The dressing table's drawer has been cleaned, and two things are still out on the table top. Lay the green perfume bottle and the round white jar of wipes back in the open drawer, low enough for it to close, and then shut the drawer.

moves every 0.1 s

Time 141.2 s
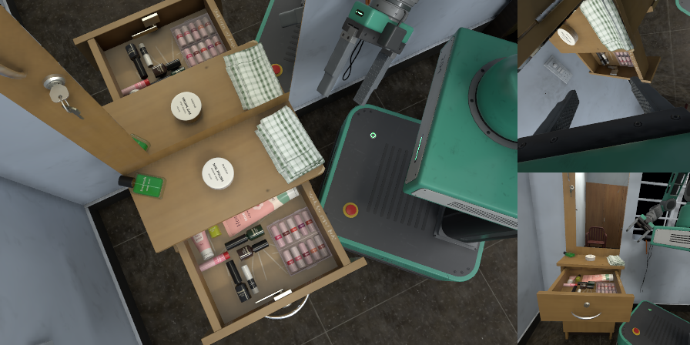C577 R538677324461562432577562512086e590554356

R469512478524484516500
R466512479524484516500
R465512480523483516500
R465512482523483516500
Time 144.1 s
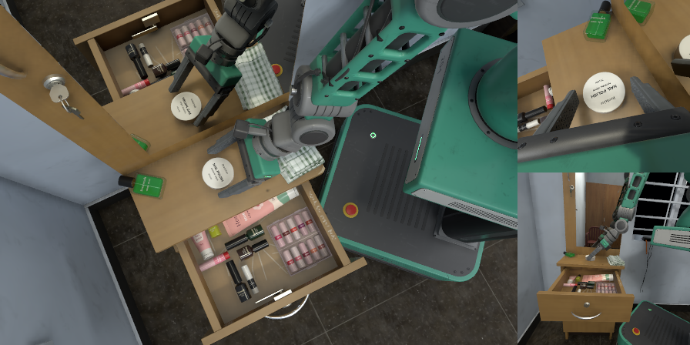C577 R480715299435574482474500597086e547575315

hold
R499500500
hold
R500500500
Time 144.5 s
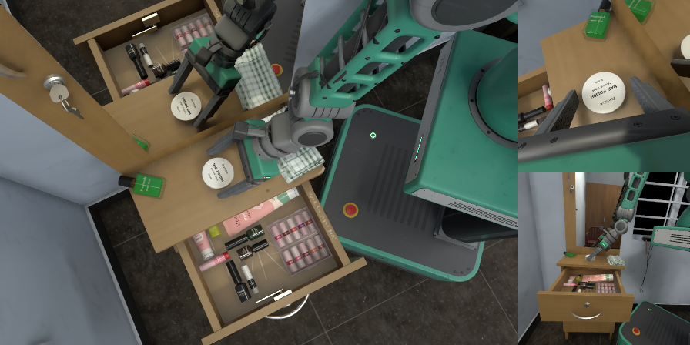C577 R479716299435574483474500597086e546575315

R500500500500500499476
hold
hold
hold
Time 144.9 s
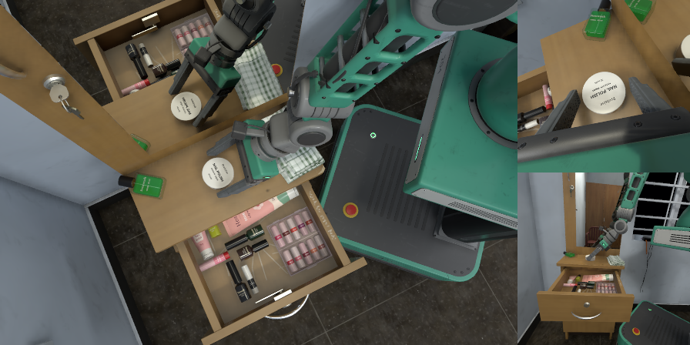C577 R479716299436575483474500597082e546575315

hold
hold
hold
R501497500
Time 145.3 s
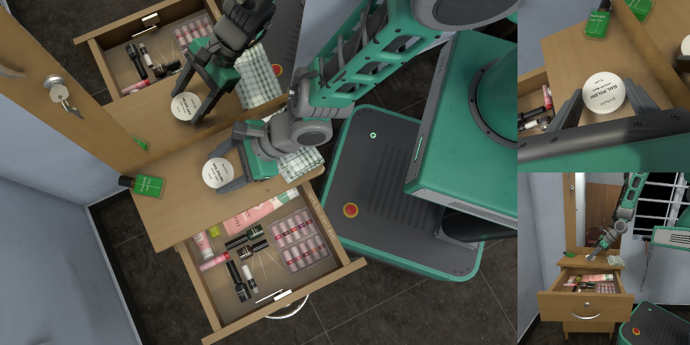C577 R479716299436575483474500597066e546575315

R501492500
R501486497
R504482492500499500500
R512484478500498500500
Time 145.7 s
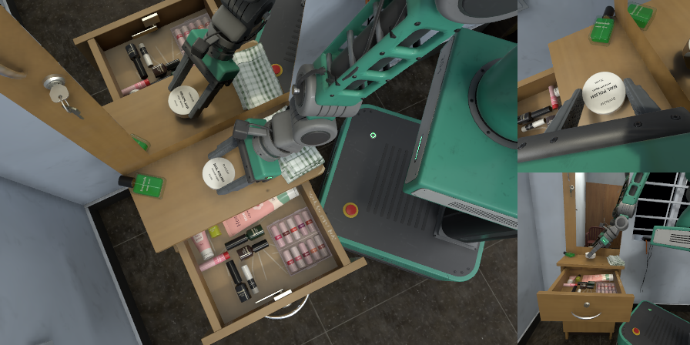C577 R481710297436575482473500596066e549571314

R519489464500497500500
R524499455501496500500
R527506451500495500500
R527511451500494500500
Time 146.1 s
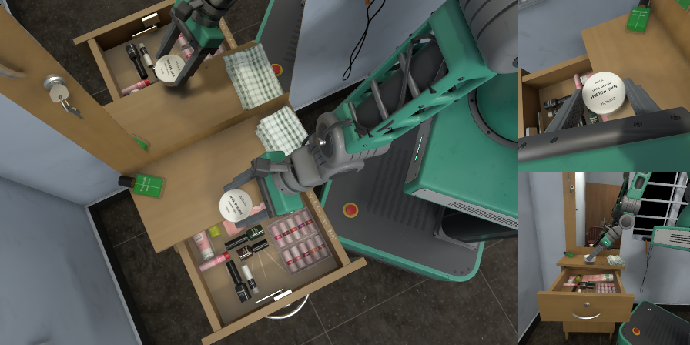C577 R491710278437575478468500595066e554568302

R527515451500494500500
R527519452500494500500
R527522453499495500500
R524526456499495500500
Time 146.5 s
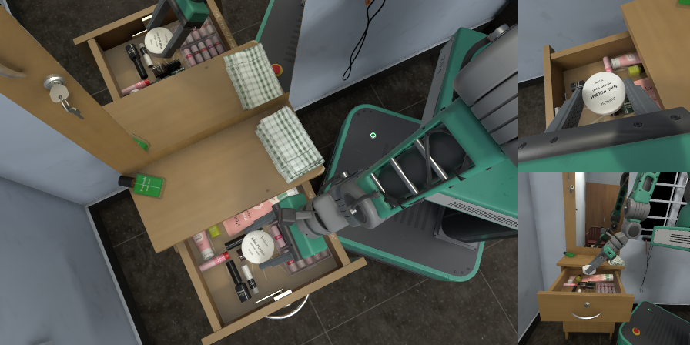C577 R502718258439575473460500592066e557574284

R521531462500495500500
R514532475
R508529487500498500500
R503520496
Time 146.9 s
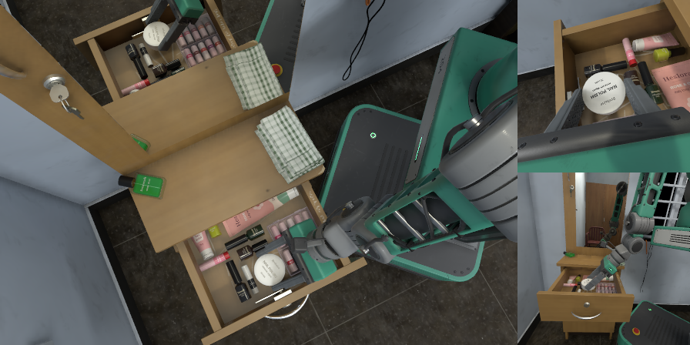C577 R507731249440575471456500590066e558587272

R501512499
hold
R500502501
hold
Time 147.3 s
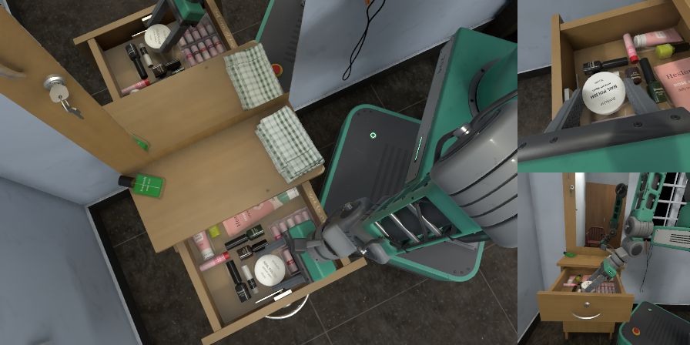C577 R507733249440575471456500590066e557590271

hold
hold
R500503500
R500507499
R501513499500501501500
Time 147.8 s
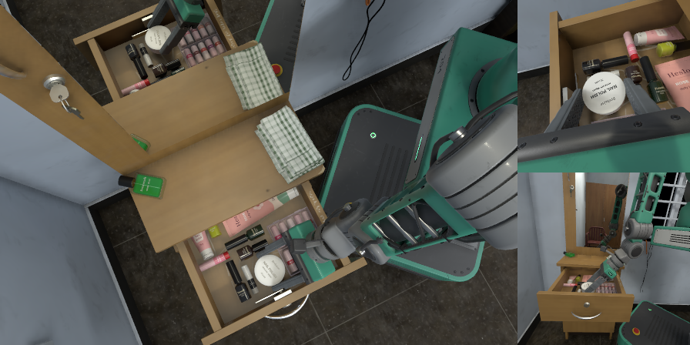C577 R507735249440575471456500590066e557591271

R501517499
R500518500
R499515500
R500510500
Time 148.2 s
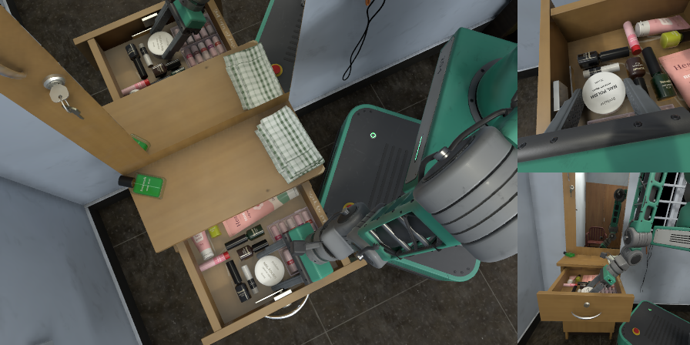C577 R507741248439574471457500590066e556599268

R500505500
hold
hold
hold
R500500500499500500510
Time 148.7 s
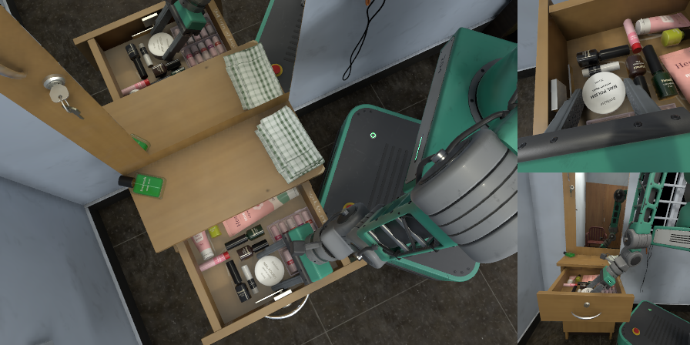C577 R507743248439574471457500590066e556600268

R500500500499500500506
hold
hold
hold
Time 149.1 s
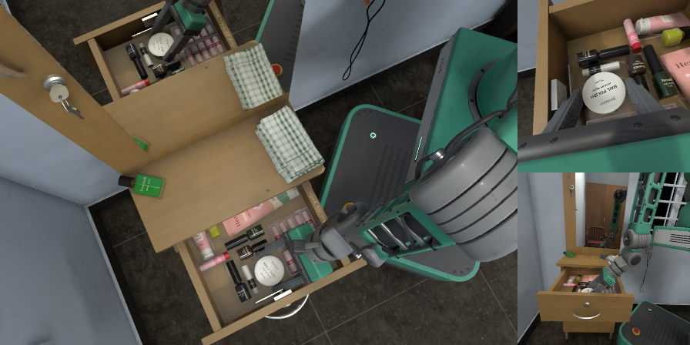C577 R507743248439574471457500590072e556600268

hold
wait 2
R501497500
R501493500
R500487500
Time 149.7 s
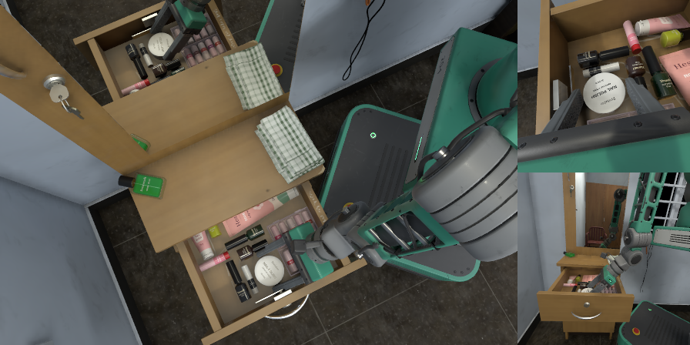C577 R507741249439574471457500590072e556599268

R499480500
R496471503500502500500
R492463507500504500500
R482458515500507501500
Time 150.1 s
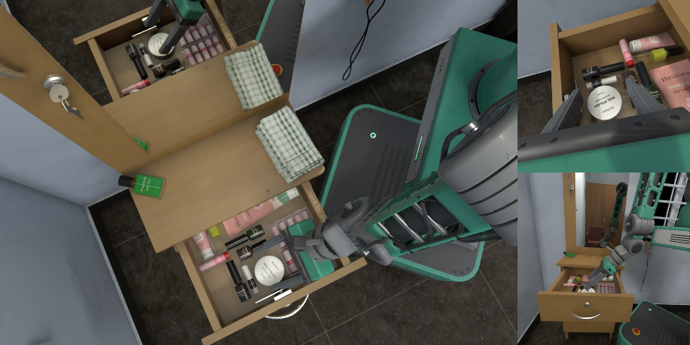C577 R506730250438574472459500591072e558588271

R472458523500511501500
R463460529500513501500
R458463533500515501500
R456467536501516501500
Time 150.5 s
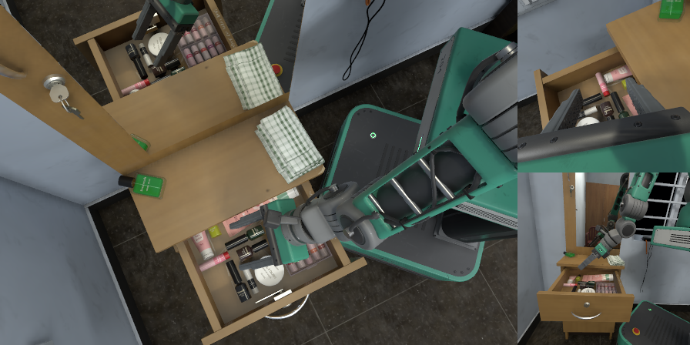C577 R489712263433573485479500598072e559575281

R455470537501517501500
R454474537500517501500
R452476537500517501500
R451482538501516501500
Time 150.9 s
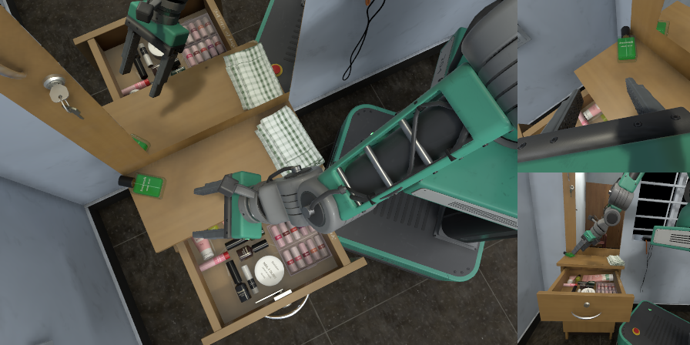C577 R470701278431572502502500600072e557570289

R451488537501514502500
R455499532500511502500
R462508525500509501500
R476512515500506500500
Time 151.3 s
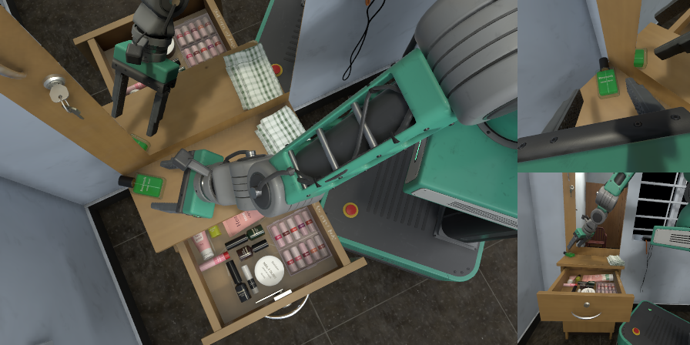C577 R454701290431571512516500599072e550575293

R487511506
R496507501
hold
hold
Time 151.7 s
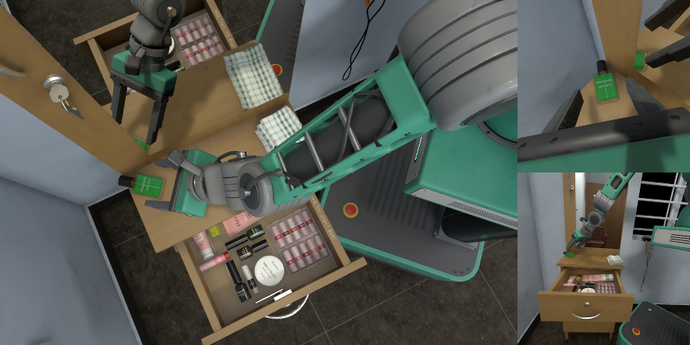C577 R450704291431571513519500598072e547579293

R501500500
R500501500500500500490
R498504501500501501500
R496509501
R493517502
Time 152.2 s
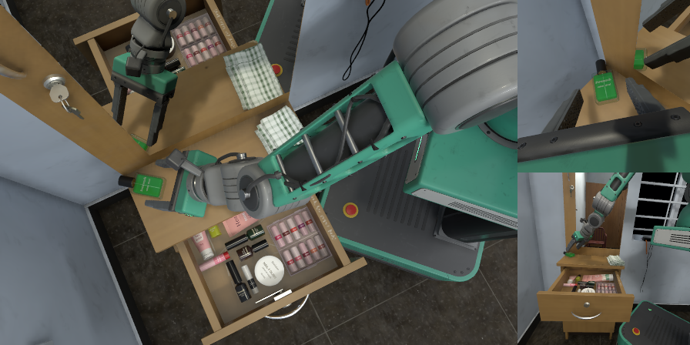C577 R450706292430571514520500598070e546581293

R489522503
R489523503
R491519502
R494512501
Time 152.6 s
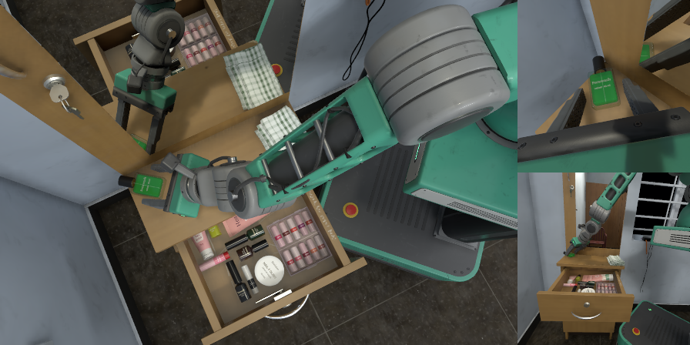C577 R445715293431571514520500598062e542589293

R497507501
hold
hold
hold
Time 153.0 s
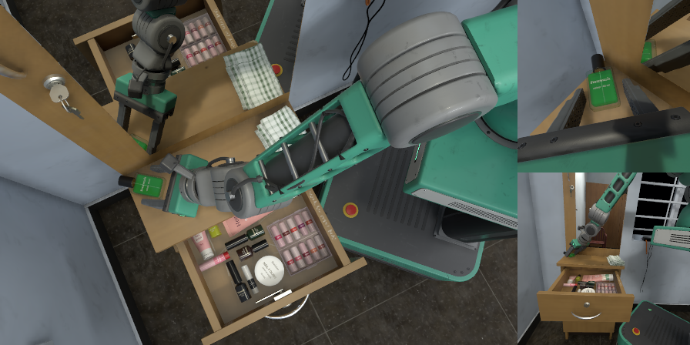C577 R445717293430570514520500598062e541591293

R499500500500500500479
hold
R500500500
hold
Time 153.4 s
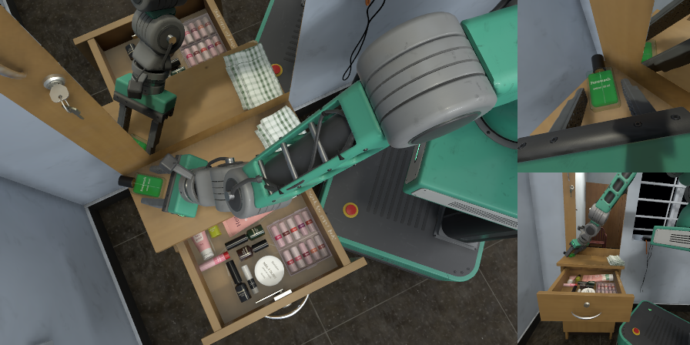C577 R445717293430570514520500598054e541591293

hold
hold
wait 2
R500498500
R500494500
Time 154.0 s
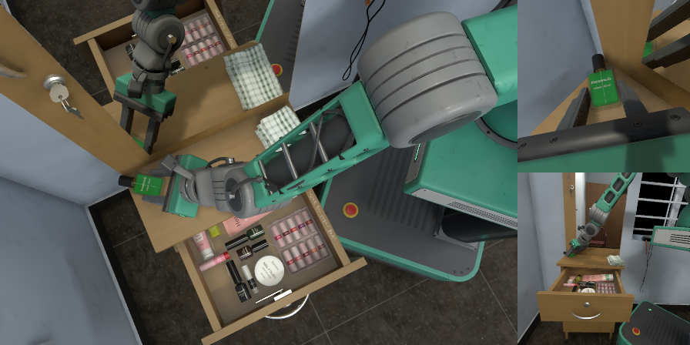C577 R445716293431571514519500598046e541591293

R501485500500501500500
R503474500500502500500
R512468496500504500500
R524465490500506501500
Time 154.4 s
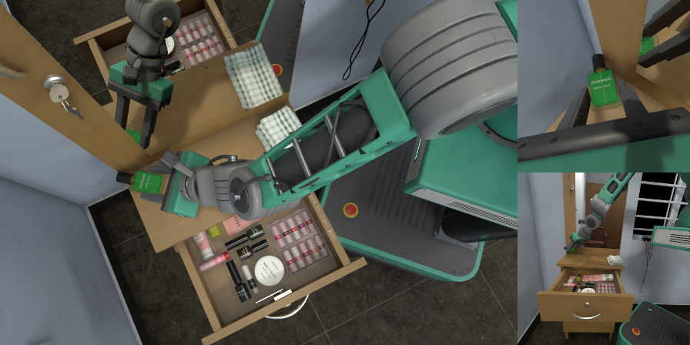C577 R448706292431571516523500597046e545584293

R538472483501508500500
R548482479501509500500
R554495477501510500500
R556504477500511500500
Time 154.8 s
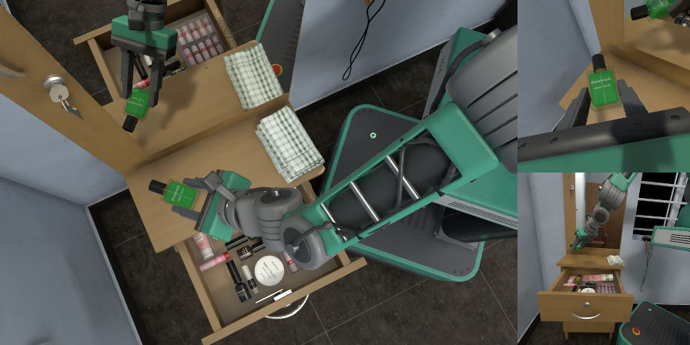C577 R468700283434570525536500593046e556575284

R556510476500512500500
R556514477500512500500
R555517477501512500500
R555520478501512500500
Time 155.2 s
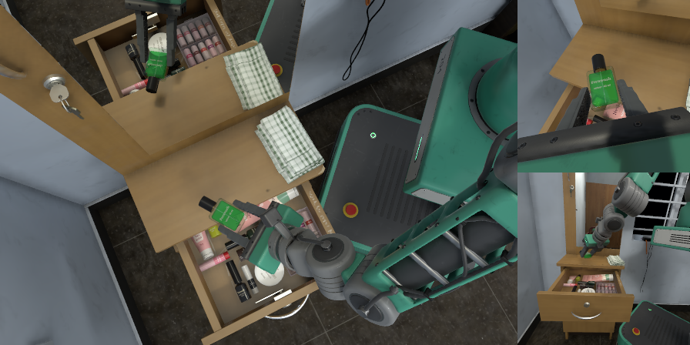C577 R491706274439570536551500586046e566578270

R553523478500511500500
R552525479500511500500
R551529480500510500500
R549534480500509499500
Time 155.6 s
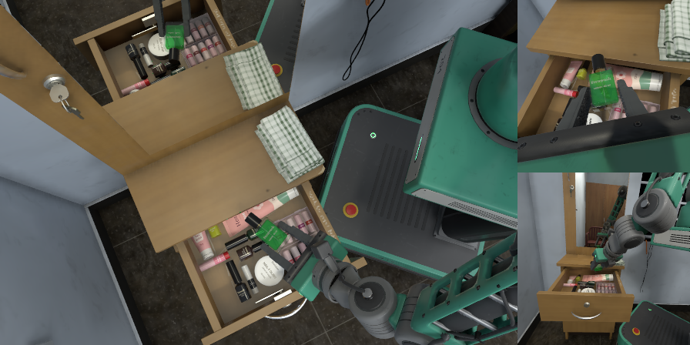C577 R512716265445570545563500577046e576587258

R541537483500508499500
R531537487500507500500
R520531492
R510521496499502499500
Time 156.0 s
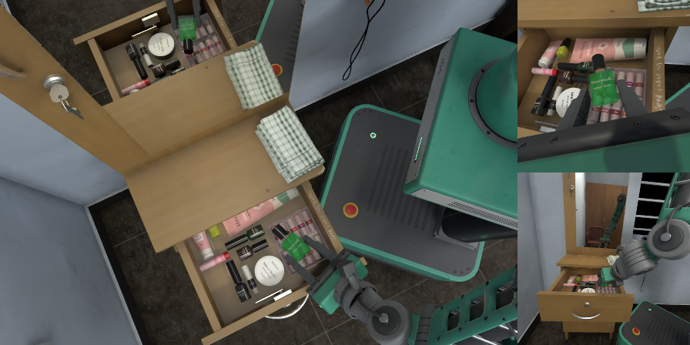C577 R523730261448570550569500572046e582600250

R503511499499501499500
hold
hold
hold
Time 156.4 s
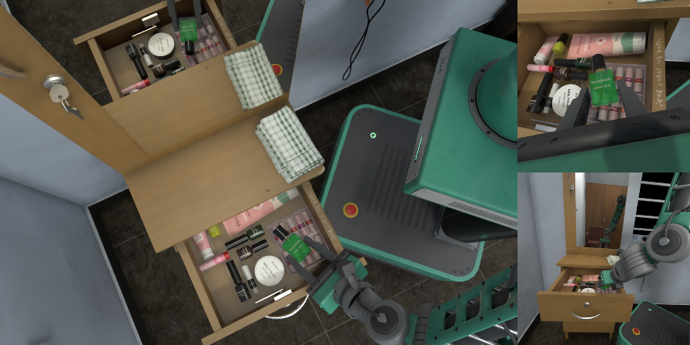C577 R523732260449570550570500572046e582602249

R501504500
R502508500
R501512501
R500514500
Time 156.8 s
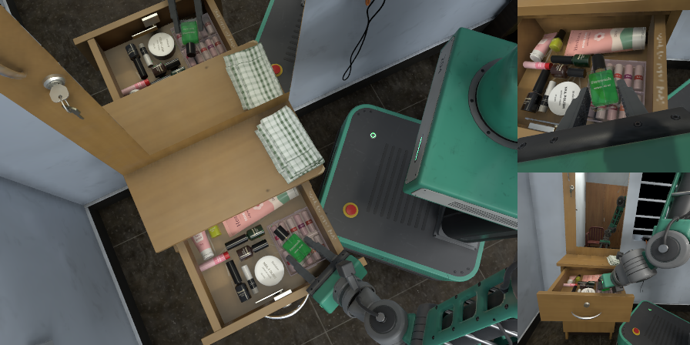C577 R524736261449570550570500571046e582605249

R500511501
R500506499
hold
hold
hold
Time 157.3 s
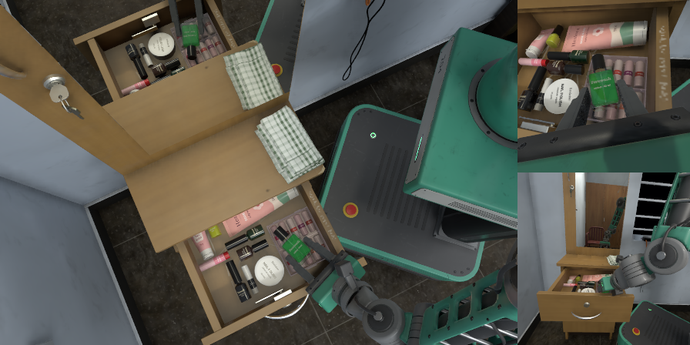C577 R524738260449570550570500572046e582608248

hold
R500500501500500500510
hold
hold
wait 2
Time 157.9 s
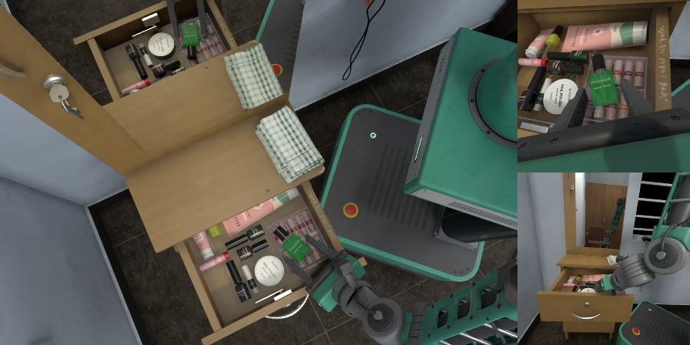C577 R524738261449570550570500572056e582608248

hold
R500497500
R500493500
R500483500
R500471500
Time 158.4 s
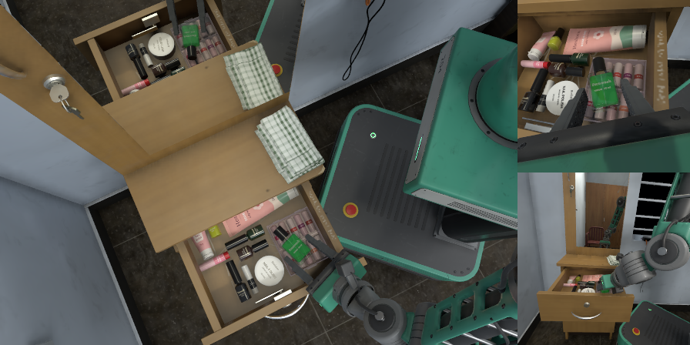C577 R524735261449570550570500572056e582605249

R500466499
R500472500
R500483501
R500492501
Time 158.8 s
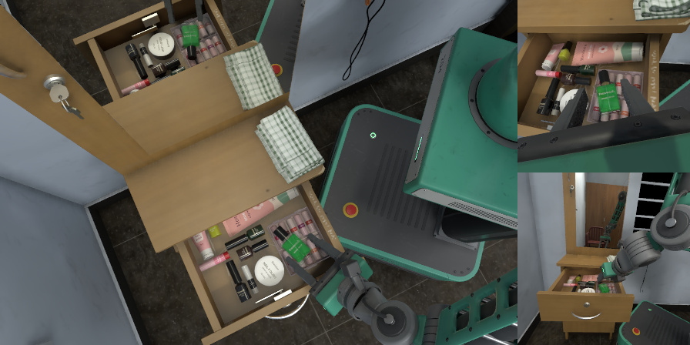C577 R524724260449571549570500572056e583594251

Re500498495
hold
hold
hold
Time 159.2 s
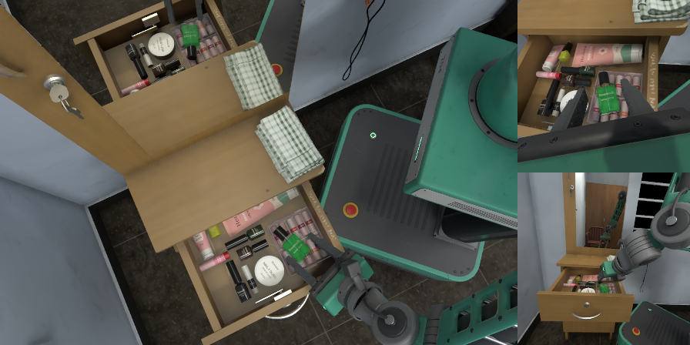C577 R524723261449570550570500572056e583594251

R500497498500498500460
R500494494500495500460
R500492483500487500460
R500493472500479500500
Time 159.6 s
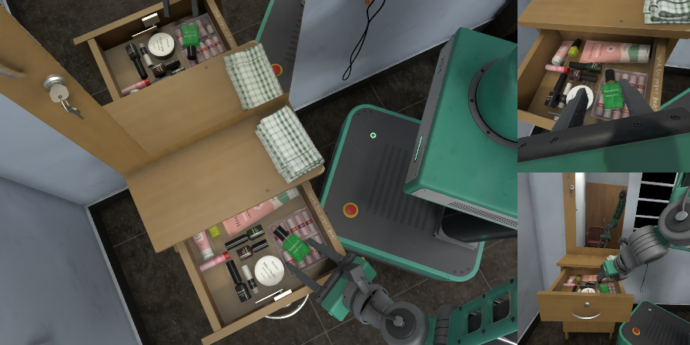C577 R524721256443570543560500580050e585592251

R502497464500472500460
R503502463499469500460
R505507464499468500464
R506511465500467500500
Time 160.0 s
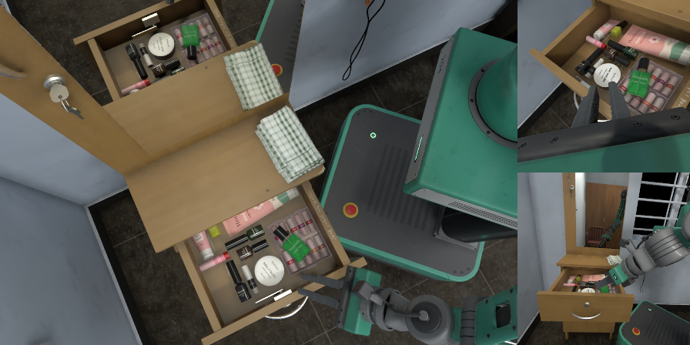C577 R525722241431571515520500598014e591590250

R508516468500467500500
R509521471499470500500
R509527482499476500500
R506530492500482500500
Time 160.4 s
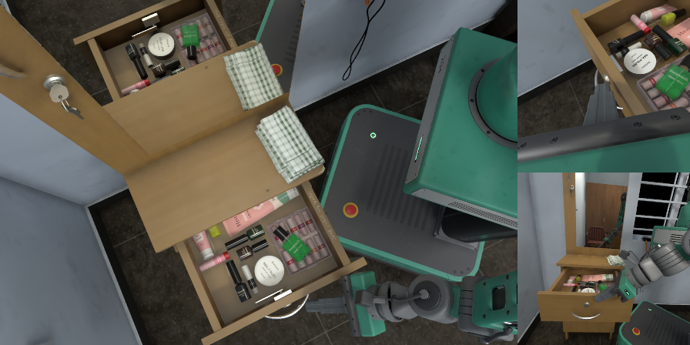C577 R529731231430570488482499598000e592595249

R502526502500490500500
R498519507
R497510509
R496503508
